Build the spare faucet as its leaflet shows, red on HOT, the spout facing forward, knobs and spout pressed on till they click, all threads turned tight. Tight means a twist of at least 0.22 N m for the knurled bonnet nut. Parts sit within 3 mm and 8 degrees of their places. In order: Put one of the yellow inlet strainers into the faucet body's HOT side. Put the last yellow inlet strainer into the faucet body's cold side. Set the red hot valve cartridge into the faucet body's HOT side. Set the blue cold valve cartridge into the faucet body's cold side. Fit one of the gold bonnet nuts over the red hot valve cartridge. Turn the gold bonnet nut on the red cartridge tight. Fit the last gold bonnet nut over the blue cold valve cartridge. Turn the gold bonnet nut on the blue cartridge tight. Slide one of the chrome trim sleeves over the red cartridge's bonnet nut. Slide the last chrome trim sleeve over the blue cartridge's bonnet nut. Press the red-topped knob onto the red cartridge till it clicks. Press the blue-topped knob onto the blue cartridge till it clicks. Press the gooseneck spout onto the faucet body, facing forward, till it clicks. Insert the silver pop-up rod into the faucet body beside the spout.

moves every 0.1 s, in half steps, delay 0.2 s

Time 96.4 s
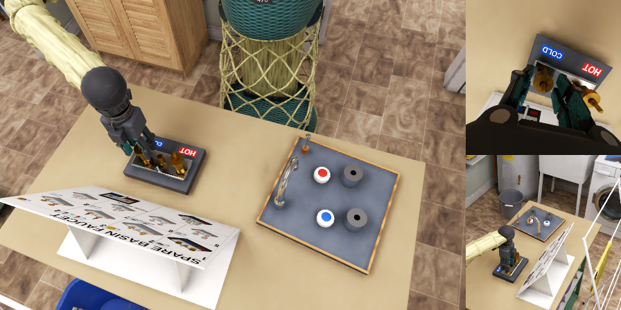C561 R430685365501600501600499495044e352635456

R502498499500430500500e500502500
hold
R501500502500494500500
R501498502500500500486
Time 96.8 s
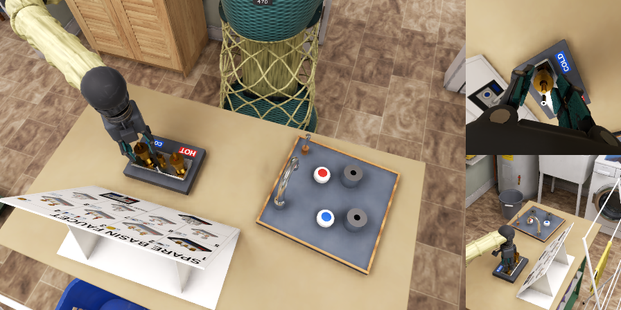C561 R430685364501600501590499544044e352636456

hold
R502500499
hold
hold
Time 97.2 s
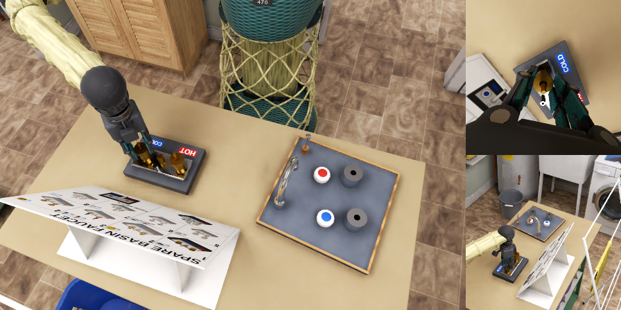C561 R430685365501600501590499544033e352635456

R502500499500530500500
R502500499500572500500e500498500
R502500499500594500500
R500500500500600500500e500498500
R500500500501600502500
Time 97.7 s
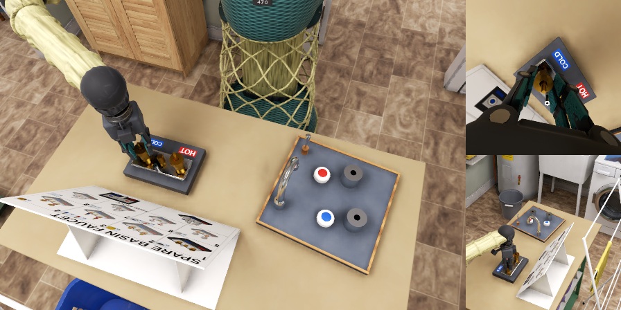C561 R430685365501600501599499510033e352635456

R500500500501600502500e500498500
R502500499500600500500
R502502499500600500500e500498500
R500502500499600503500
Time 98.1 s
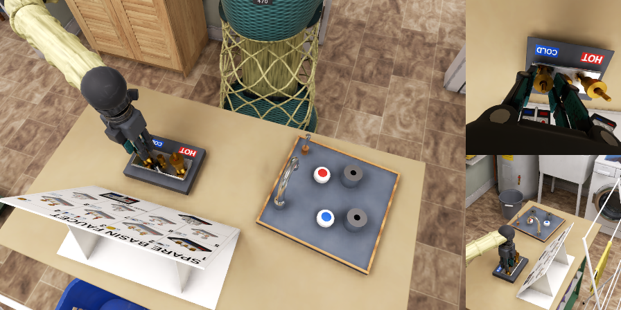C561 R430685365501600501579500438033e352634456

R500502500499600503500e500498500
R500502500500600500500
R500500500500602500500e500500500
R500500500500600500500
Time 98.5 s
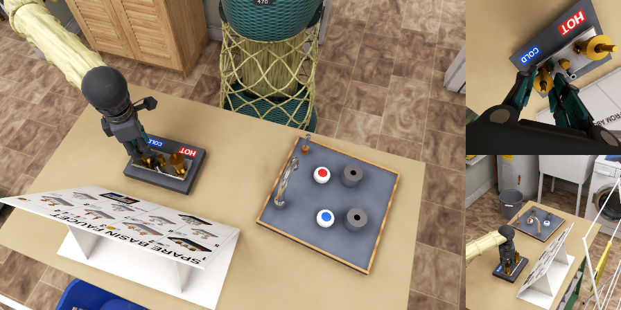C561 R430685365500600501514501401033e352633456

R500500500500600500500
R502500499500602500500e500498500
R502500499500600500500
R500500500500600500500e500500500
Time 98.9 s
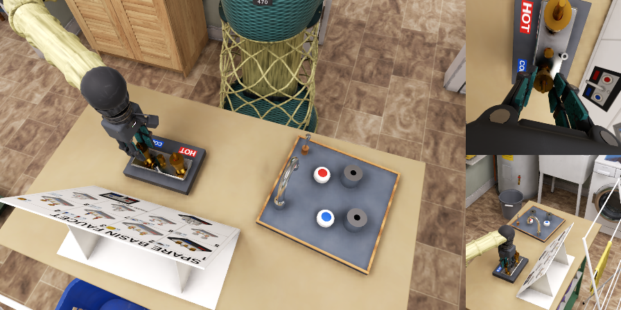C561 R430685364501600501441501419033e352633456

R500500500501600502500
R501500502501600502500
R503502501500600500500e500500500
R503502501498600501500
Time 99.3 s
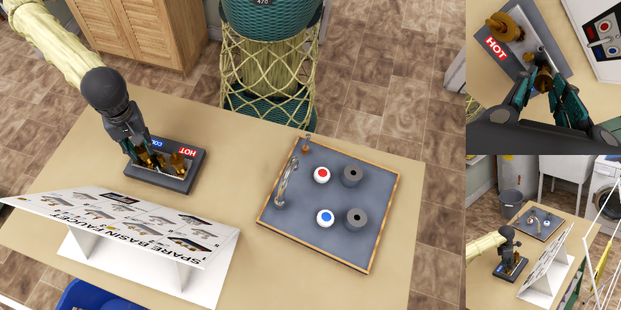C561 R430685364500600501402501483033e352631456

R503502501501600502500
R502502499501600502500e500496500
R502502499500600500500
R503500501500600500500e500500500
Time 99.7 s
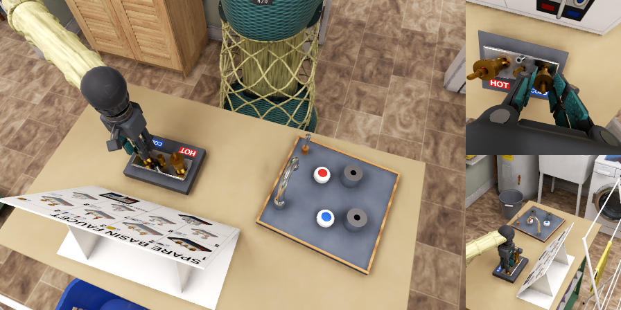C561 R430685364500600501417500556033e352631456

R503500501500600500500
R503500501500600500500
R502500499501580502511e501500497
R502500499500542500500
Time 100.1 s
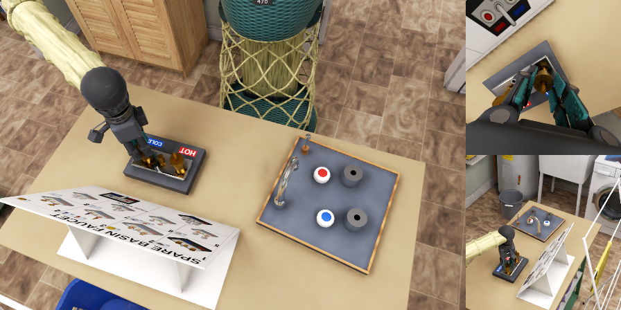C561 R430685365501600501479499598033e352630457

hold
R501500502
hold
hold
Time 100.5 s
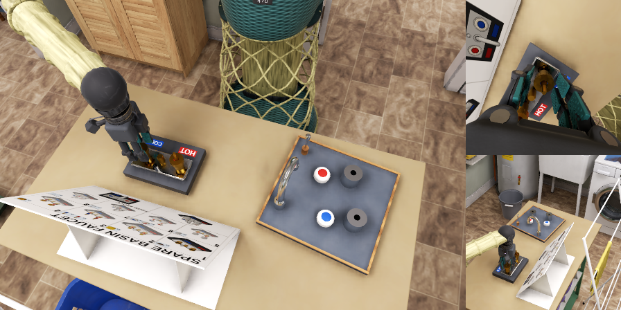C561 R430686364501600501507499600044e352630457

R500498500500456500500
R500498500500414500500
R502500499500400500500e501506497
R503500501500400500500
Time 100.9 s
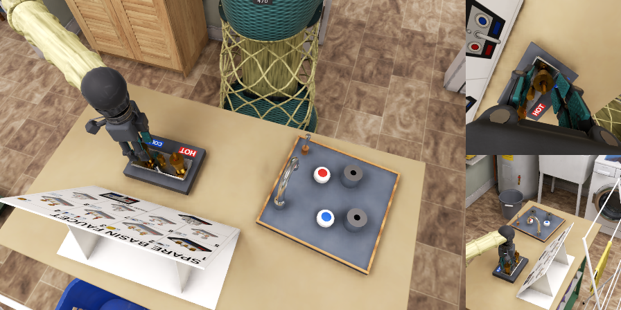C561 R430685365501600501484499599044e352630457

R500500500500400500500
R500498500500400500500e500504500
R503498501500402500500
R502500499500400500500e498510501
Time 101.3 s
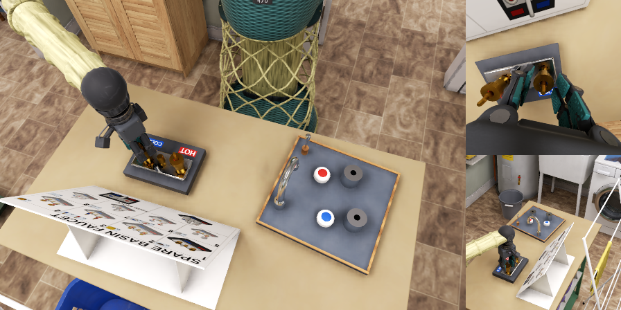C561 R430686364501600501420500561044e352631456

R500498500500398500500
R501500502500400500500
R501500502500400500500e500506500
R500500500500400500500
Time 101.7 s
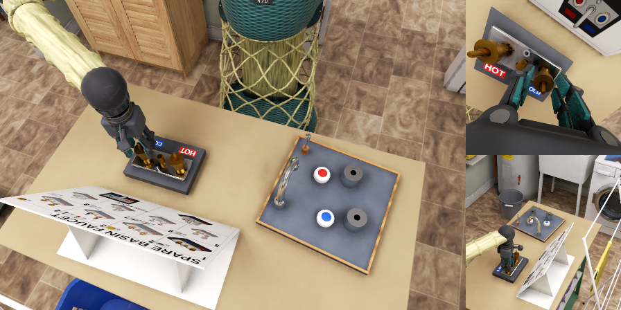C561 R430685364500600501401500488044e352632456

R502500499500400500500
R502498499500400500500e498508501
R503500501500400500500
R501500502502400499500
